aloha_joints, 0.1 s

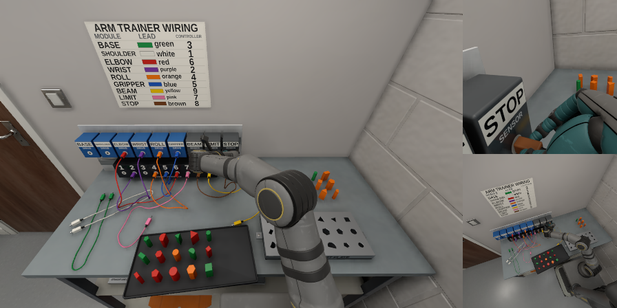R joints -13 37 27 83 98 -74 -5, 612 155 181, 78 3 -62, 4 -100 0, 3, tips 13 28 104, 13 49 105, 6 38 52. Torso joints 534. Base. Camera 25 159 667, 77 -1 -63, -1 -100 0
[-0.235, 0.653, 0.475, 1.444, 1.708, -1.286, -0.084, 0.04, 0.013, 0.028, 0.104, 0.013, 0.049, 0.105, 0.006, 0.038, 0.052, 0.534, 0.000, 0.000, 0.000]

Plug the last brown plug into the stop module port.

[-0.236, 0.655, 0.475, 1.441, 1.708, -1.286, -0.085, 0.07, 0.014, 0.026, 0.104, 0.014, 0.051, 0.105, 0.006, 0.038, 0.053, 0.534, 0.000, 0.000, 0.000]
